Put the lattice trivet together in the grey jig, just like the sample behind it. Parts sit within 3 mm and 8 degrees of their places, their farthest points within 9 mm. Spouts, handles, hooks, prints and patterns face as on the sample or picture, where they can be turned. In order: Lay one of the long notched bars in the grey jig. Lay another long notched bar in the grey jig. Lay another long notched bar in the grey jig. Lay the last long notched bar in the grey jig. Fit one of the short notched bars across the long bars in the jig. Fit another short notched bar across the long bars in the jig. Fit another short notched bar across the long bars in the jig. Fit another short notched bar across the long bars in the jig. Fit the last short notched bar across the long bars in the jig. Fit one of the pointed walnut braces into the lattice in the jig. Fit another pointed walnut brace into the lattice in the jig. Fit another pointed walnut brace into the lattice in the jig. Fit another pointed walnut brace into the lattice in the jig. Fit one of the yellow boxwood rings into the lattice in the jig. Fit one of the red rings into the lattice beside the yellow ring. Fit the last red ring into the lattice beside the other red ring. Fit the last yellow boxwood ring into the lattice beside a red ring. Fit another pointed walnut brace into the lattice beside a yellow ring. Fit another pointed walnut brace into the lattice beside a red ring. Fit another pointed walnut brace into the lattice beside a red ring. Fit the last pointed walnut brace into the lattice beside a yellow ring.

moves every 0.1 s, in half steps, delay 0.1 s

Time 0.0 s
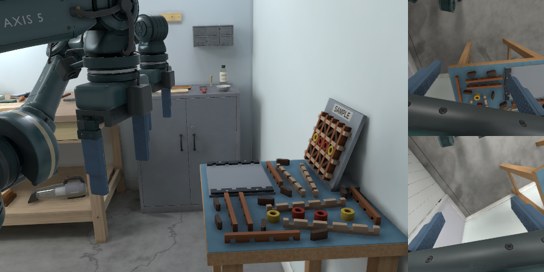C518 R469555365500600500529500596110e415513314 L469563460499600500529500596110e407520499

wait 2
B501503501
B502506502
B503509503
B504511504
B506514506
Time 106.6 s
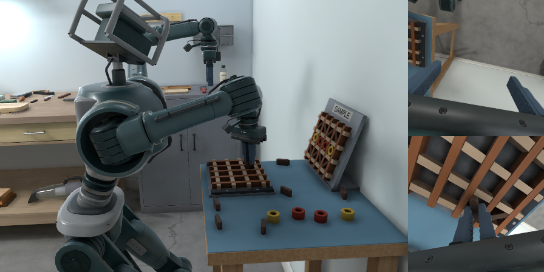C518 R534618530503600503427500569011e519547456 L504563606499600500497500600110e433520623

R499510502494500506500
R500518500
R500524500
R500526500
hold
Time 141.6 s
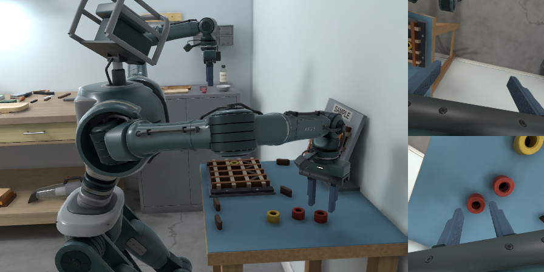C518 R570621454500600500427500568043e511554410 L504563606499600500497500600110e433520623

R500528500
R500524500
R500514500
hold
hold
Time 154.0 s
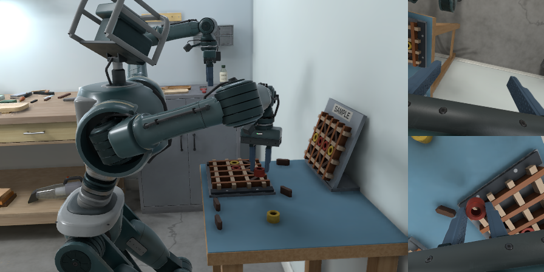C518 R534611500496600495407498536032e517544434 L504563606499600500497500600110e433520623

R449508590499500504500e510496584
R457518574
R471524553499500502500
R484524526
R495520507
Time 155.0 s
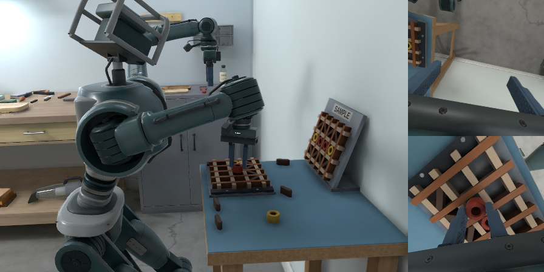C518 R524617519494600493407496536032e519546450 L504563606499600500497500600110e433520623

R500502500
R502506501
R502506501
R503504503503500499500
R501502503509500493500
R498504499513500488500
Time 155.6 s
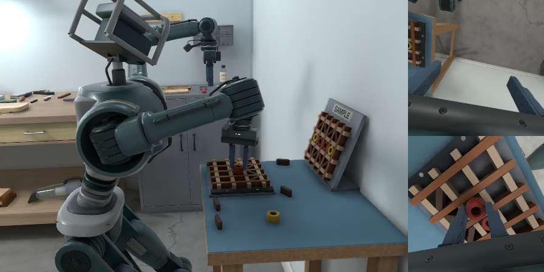C518 R524618519494600495407497536032e519546448 L504563606499600500497500600110e433520623

R499510497510500491500
R499518497
R501524498
R501524498
R501518498
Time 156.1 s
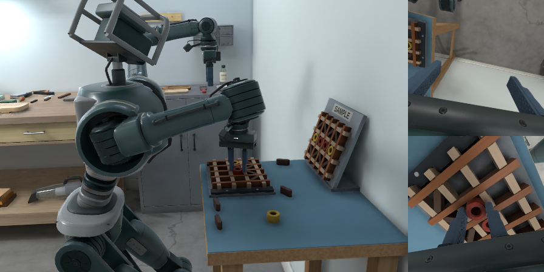C518 R524621519500600501407499536032e520548446 L504563606499600500497500600110e433520623

hold
hold
R501506498499500502510e499496504
R501502498
R503500499
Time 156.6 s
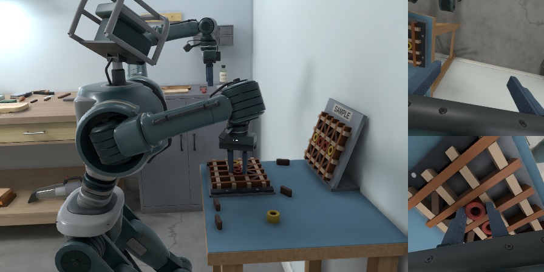C518 R523621519499600500407499536041e520547446 L504563606499600500497500600110e433520623

R504498499
R500490500
R498482499500500500495
R498482499
R500492500500500500481
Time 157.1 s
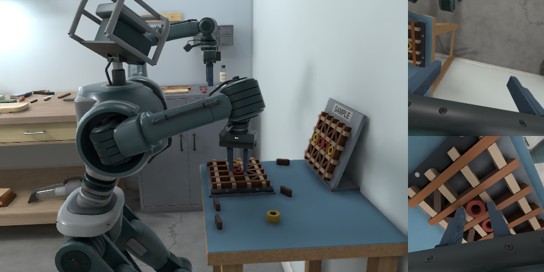C518 R524619519499600500407499536037e519546446 L504562606499600500497500600110e433520623

hold
R500502500
R500504500
R500506500
R500512500
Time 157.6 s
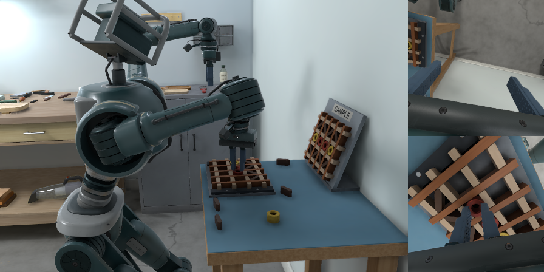C518 R524619519499600500407499536018e519546446 L504563606499600500497500600110e433520623

R500518500
R499518497
R499518497497500501500
R499518497
R499518497
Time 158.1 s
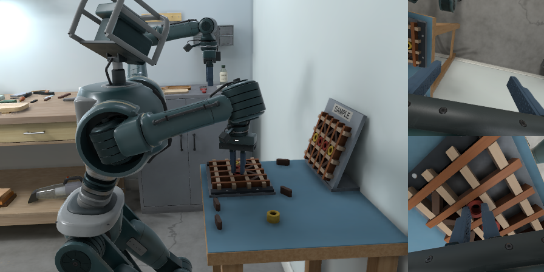C518 R524622519499600500407499536018e520547446 L504562606499600500497500600110e433520623

hold
hold
R499496497
R500472494499498502524
R507448473500492500500
R513438445500486500500e485468442
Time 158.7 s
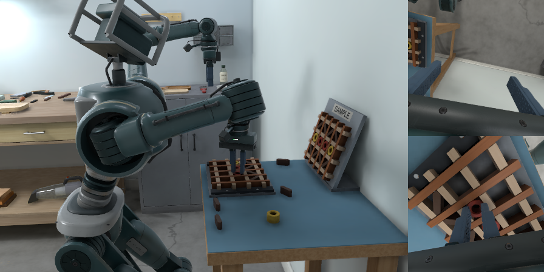C518 R524618518499600500406499535025e519545444 L505563606499600500497500600110e433520623

R522454419500484500500e481476421
R526478408500484500500e479492410
R527494399500484500500e477506409
R527498399500484500500
R528500397500484500500
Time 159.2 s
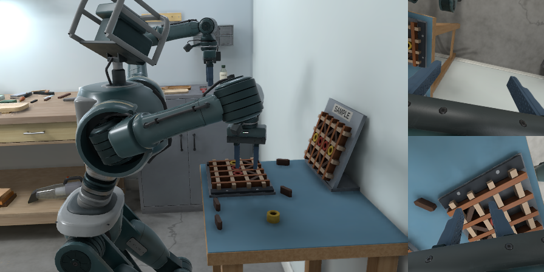C518 R530610496499600500402499521042e513543421 L504563606499600500497500600110e433520623

R528502397498482499500
R527500399498482499500e460514422
R525502399500484500500e455512429
R527510399500484500500
R525522405500484500500
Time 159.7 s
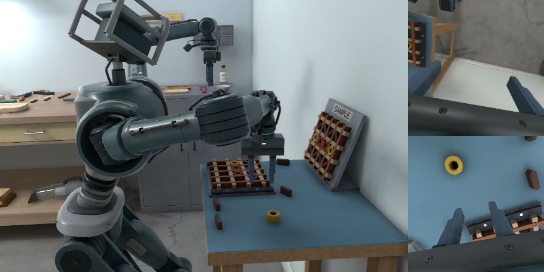C518 R536611469500600500400500506042e502548400 L504563606499600500497500600110e433520623

R518536432500486500500
R512544460498490499500
R506538483
R502524494
R500512500500500500500
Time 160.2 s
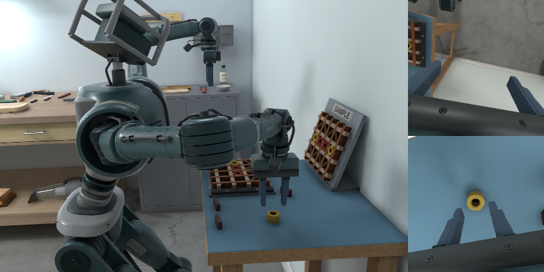C518 R540619456500600500400500497042e499554395 L504563606499600500497500600110e433520623

hold
hold
R500500500
R500502500
R500512500
R500522500
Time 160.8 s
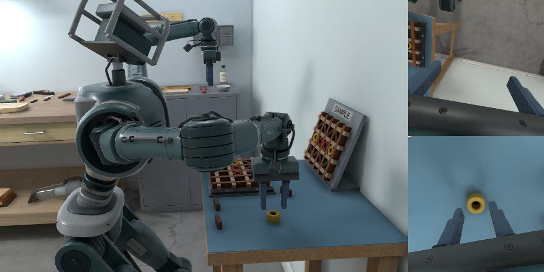C518 R540621456500600500400500497042e499555395 L504563606499600500497500600110e433520623

R500526500
R500524500e502502501
R498514499
R500504500
R500500500
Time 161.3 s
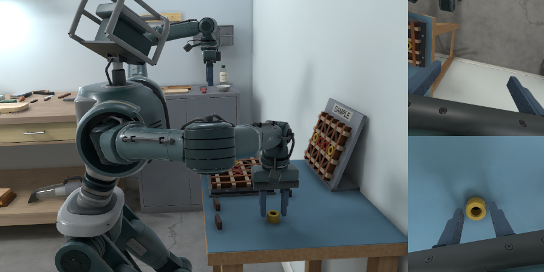C518 R540626456500600500400500497042e499556395 L504563606499600500497500600110e433520623

R500500500500500500460
R500500500500500500460
R500500500500500500462
hold
hold
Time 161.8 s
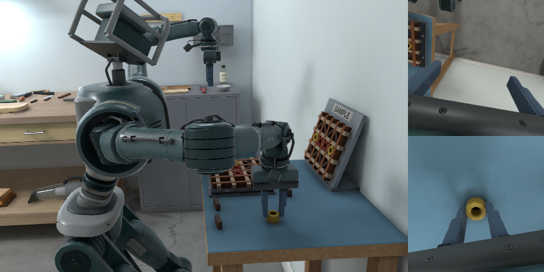C518 R540626456500600500400500497032e499556395 L504563606499600500497500600110e433520623

hold
R500474500
R499448504
R491432525502500501500
R484434550503500503500
R476454574e528468542
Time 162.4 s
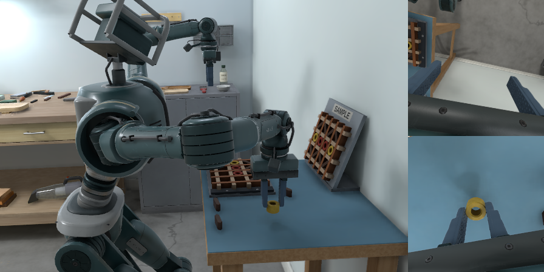C518 R539615459499600501400499497032e500551397 L504562606499600500497500600110e433520623

R472476590503500503500e536474553
R470494596503500503500e541484559
R470498597505500504500e541490563
R470500596505500504500e538492567
R470502596505500504500e535492570
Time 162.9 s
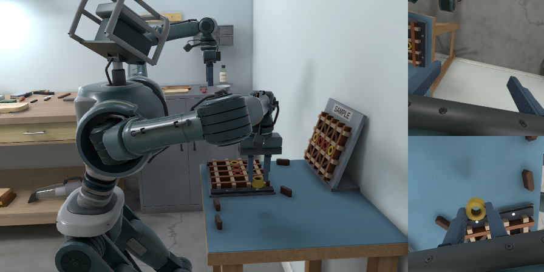C518 R532610483496600503400496497032e510546412 L504563606499600500497500600110e433520623

R470506596505500504500
R471508594503500503500
R476516574503500503500
R483524553
R493524525
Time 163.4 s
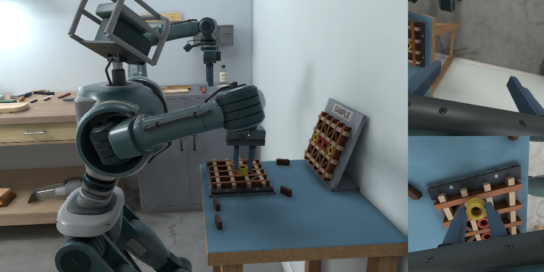C518 R525613505493600506400493497032e517547429 L504563606499600500497500600110e433520623

R497520509
R500512500
R500508500
hold
hold
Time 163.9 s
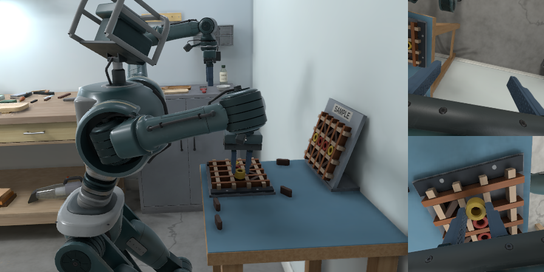C518 R524617507493600506400493497032e518549431 L504563606499600500497500600110e433520623

hold
R499504497
R499506497
R501506498
R503504499499500497500
R503502499493500491500e499482515
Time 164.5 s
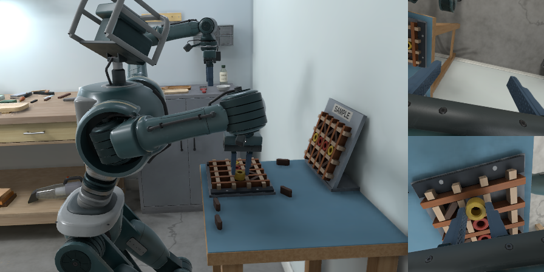C518 R524618507493600506400493497032e518549430 L504563606499600500497500600110e433520623

R499502502488500487500
R497510501
R498518499
R501524498
R500522500498500499500
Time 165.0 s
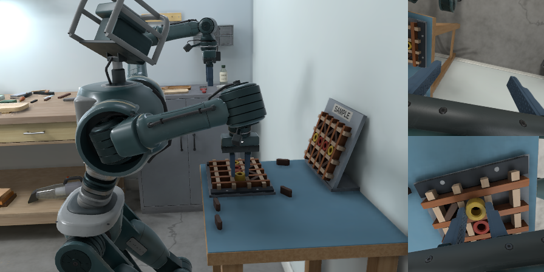C518 R524620507499600501400499497032e518547434 L504563606499600500497500600110e433520623

R500516500
hold
hold
R500504500500500500510
R500502500
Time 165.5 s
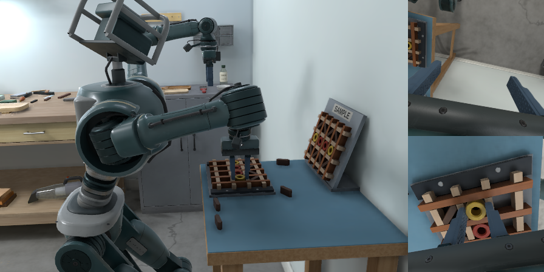C518 R524622507500600500400500497032e519548435 L504563606499600500497500600110e433520623

R500500500
R498496499
R498488499
R500482500500500500495
R499484502
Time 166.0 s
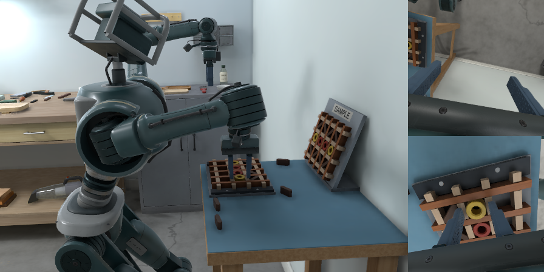C518 R524620507500600500400500497037e518547434 L504563606499600500497500600110e433520623

R500492500500500500481
R500498500
R500502500
R500504500
R500506500
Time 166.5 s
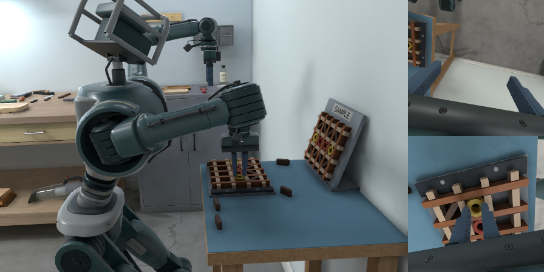C518 R524619507500600500400500497018e518547434 L504563606499600500497500600110e433520623

R500512500
R500518500
R500518500
R500518500499500502500
R499516497
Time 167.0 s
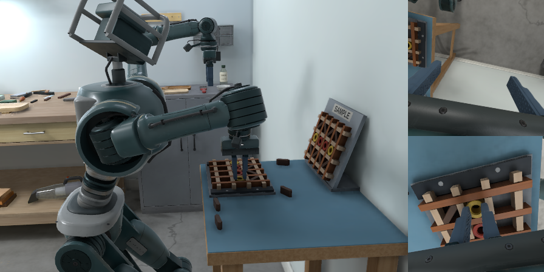C518 R524622507500600500400500497018e519548435 L504562606499600500497500600110e433520623

R499518497499500502500
hold
hold
R499496497e497490503
R496472492499500502504
R489446471499498502500
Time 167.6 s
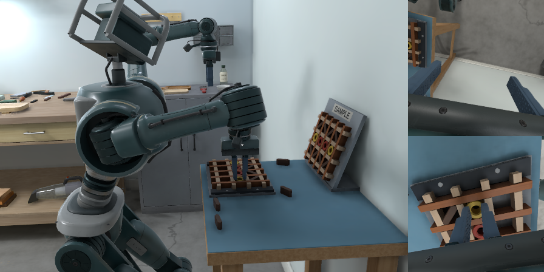C518 R523620507499600500400499497022e518547434 L505563606499600500497500600110e433520623

R480434444499494502500
R472454418497492501500
R465478401497492501500e459488407
R463494396497494501500e451496400
R463498394497494501500e444506400
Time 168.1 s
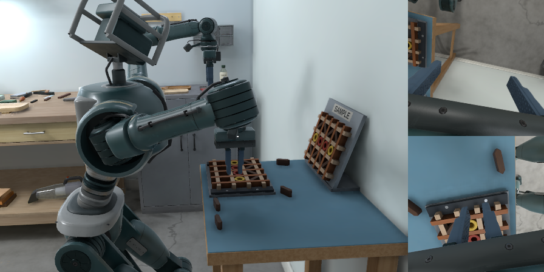C518 R516610486498600499400498491022e509542413 L504563606499600500497500600110e433520623

R463502394497494501500e437516401
R463502394497492501500e428520404
R463510396497492501500
R465520401497494503500
R474536425497494503500
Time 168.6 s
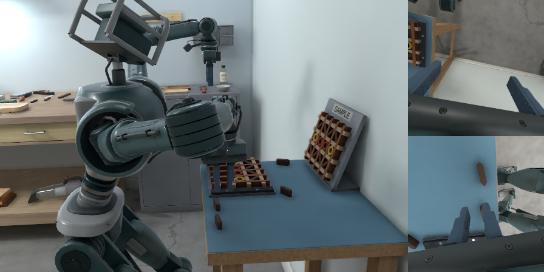C518 R506612459497600497401497485022e489549388 L504563606499600500497500600110e433520623

R483546452
R493540478
R498526493498500499500
R500512500
R500504500
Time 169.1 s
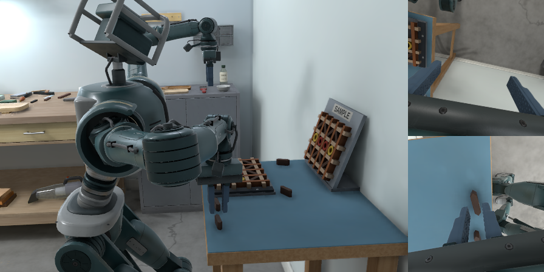C518 R504620453497600496401496483022e484555383 L504563606499600500497500600110e433520623

hold
hold
R500512500
R500524500500498500500
R499530497
R499526497
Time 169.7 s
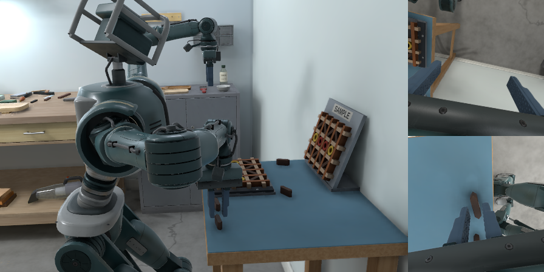C518 R504624452497600496402496483022e485557383 L504563606499600500497500600110e433520623

R500514500
hold
hold
R500500500500500500478
hold
